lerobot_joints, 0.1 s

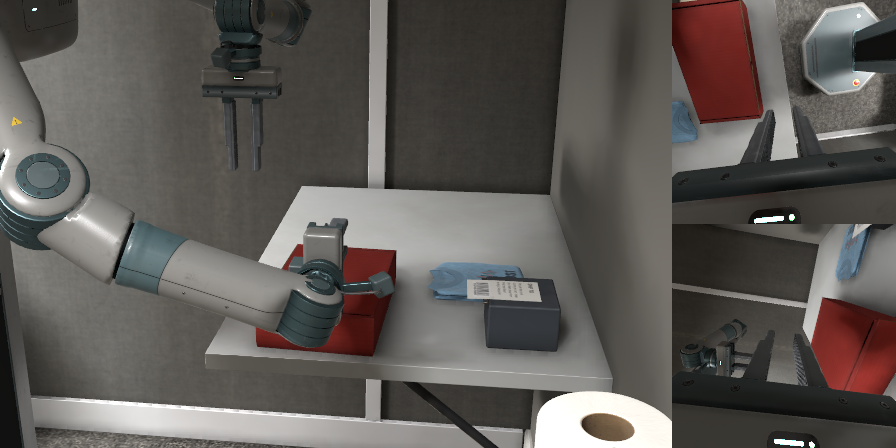R joints 34 32 -46 53 143 -80 -21, 612 -157 192, 1 100 0, 0 0 -100, 31. L joints 62 29 -83 128 66 -99 6, 417 78 236, 0 0 -100, -100 1 0, 30. Torso joints 899. Base. Camera 768 -1348 634, -13 94 -33, 99 13 0
{"right_j1.pos": 34.1, "right_j2.pos": 31.9, "right_j3.pos": -45.7, "right_j4.pos": 53.3, "right_j5.pos": 143.2, "right_j6.pos": -79.5, "right_j7.pos": -21.3, "right_grip.pos": 24, "left_j1.pos": 61.9, "left_j2.pos": 28.5, "left_j3.pos": -82.8, "left_j4.pos": 128.2, "left_j5.pos": 66.2, "left_j6.pos": -99.5, "left_j7.pos": 5.7, "left_grip.pos": 23, "t1.pos": 898.7, "forward.pos": 0.0, "left.pos": 0.0, "turn_left.pos": 0.0}

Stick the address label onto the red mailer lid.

{"right_j1.pos": 34.6, "right_j2.pos": 31.3, "right_j3.pos": -45.8, "right_j4.pos": 51.9, "right_j5.pos": 143.2, "right_j6.pos": -80.1, "right_j7.pos": -21.5, "right_grip.pos": 24, "left_j1.pos": 61.9, "left_j2.pos": 28.5, "left_j3.pos": -82.7, "left_j4.pos": 127.5, "left_j5.pos": 66.3, "left_j6.pos": -99.2, "left_j7.pos": 5.1, "left_grip.pos": 23, "t1.pos": 898.7, "forward.pos": 9.9, "left.pos": 0.0, "turn_left.pos": 0.0}
